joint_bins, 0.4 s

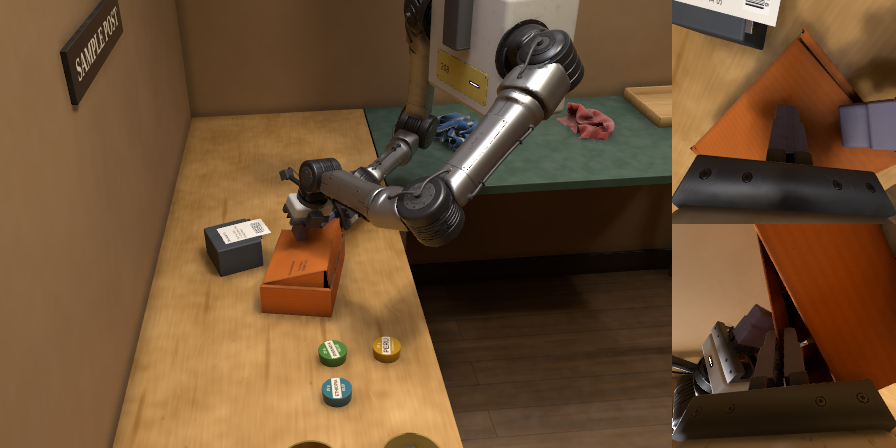R joints -9 18 -35 108 -26 -14 -38, 415 -58 102, 86 48 -20, -30 14 -94, 6. L joints 56 18 -88 95 -134 66 -5, 477 -36 114, 24 -28 -93, -97 -11 -21, 0. Torso joints 470. Base. Camera 936 1308 985, -33 -79 -51, -92 39 -2

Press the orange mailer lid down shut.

128 129 128 129 128 127 128 57 128 128 128 127 128 127 128 1 128 128 128 128
